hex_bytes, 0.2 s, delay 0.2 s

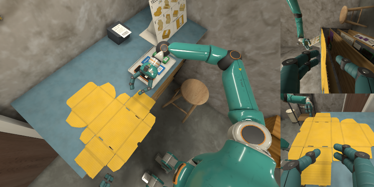R 44 590 298, -49 58 -65, -81 -4 58, 30, tips 0 -25 146, 12 23 147, -12 23 147. L -68 697 -102, 45 14 88, -7 99 -12, 39, tips 0 29 145, 12 -27 146, -12 -28 146. Base. Camera 1552, 10 90 42, 99 -11 0

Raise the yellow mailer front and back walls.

8008008007F481381DC28800800800800800800800800800800800800800800800AFA800800800800800800800800800800800800
